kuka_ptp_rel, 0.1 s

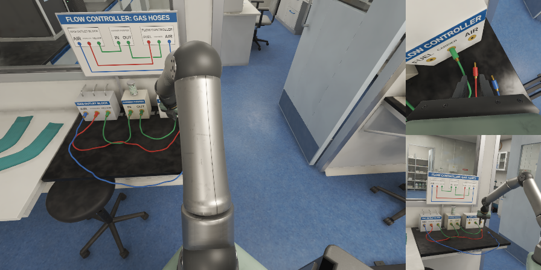R joints 47 37 18 97 -38 37 64, 516 -378 76, 12 -32 -94, -94 -35 0, 28. Torso joints 462. Base. Camera -16 88 675, 45 -54 -71, -77 -64 0

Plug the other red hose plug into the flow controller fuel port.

PTP_REL {A1 -0.19, A2 -0.11, A3 -0.23, A4 0.23, A5 0.02, A6 -0.06, A7 0.70}
GRIP(29.0)
